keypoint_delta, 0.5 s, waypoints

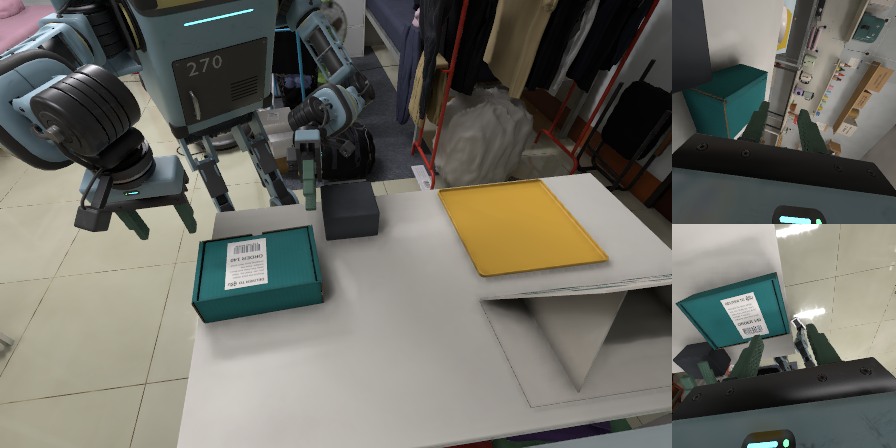R -269 373 358, -4 99 14, -98 -2 -18, 60. L -61 430 485, 4 26 -96, 2 -96 -26, 40. Base. Camera 586, -2 72 69, 100 3 0

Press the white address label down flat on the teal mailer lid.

R499500500500500500500500500 L523469509500481494499519504 B500500500
